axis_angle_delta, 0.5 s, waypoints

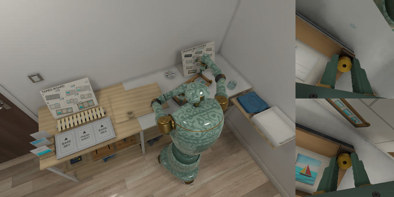R 622 -470 62, 0 0 -100, 77 -63 0, 23. L 361 -86 62, 0 0 -100, -60 80 0, 23. Base. Camera -354 544 1382, 54 -21 -82, -37 -93 -1

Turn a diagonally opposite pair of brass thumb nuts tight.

right position: 0.1 -0.1 0.1; rotation: -0.04 -0.04 1.00 3.2; gripper: 3.3
left position: 0.1 0.0 0.0; rotation: 0.00 0.01 1.00 3.3; gripper: 3.3
base: 0.0 0.0 0.0
